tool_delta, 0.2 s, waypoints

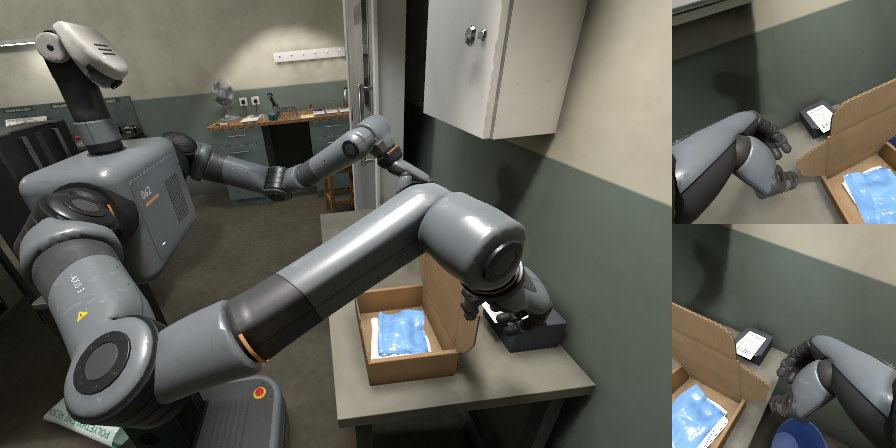R 195 348 343, -12 94 33, 99 9 12, 28, tips 16 25 124, 26 69 125, 6 69 124, -15 70 121. L 166 349 680, -6 93 -35, -99 -9 -5, 28, tips 17 -25 124, 25 -69 125, 6 -69 124, -13 -40 66. Base. Camera 589, -4 47 88, 100 8 0

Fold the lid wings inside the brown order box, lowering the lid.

R520507519500500500501t500500500i500500500m500500500r500500500 L515494521500500499501t500500500i500500500m500500500r500500500 B500500500
